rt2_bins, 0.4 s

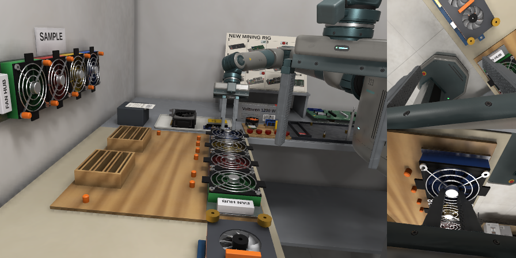R 480 -274 66, 2 54 -84, -100 5 0, 26. L 369 317 225, 0 0 -100, 87 -49 0, 128. Base. Camera 555 778 385, 4 -95 -30, -100 -7 6

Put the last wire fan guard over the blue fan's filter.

0 128 128 128 128 128 128 163 128 128 128 128 128 128 0 128 128 128
